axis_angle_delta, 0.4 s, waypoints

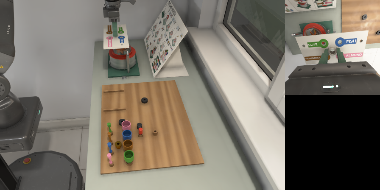R 546 277 258, 0 0 -100, -1 -100 0, 27. Base. Camera 541 -761 773, 10 74 -66, 99 -12 0

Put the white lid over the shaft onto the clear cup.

position: 3.0 10.9 -1.3; rotation: 0.85 0.06 0.52 0.2; gripper: 0.0
base: 0.0 0.0 0.0
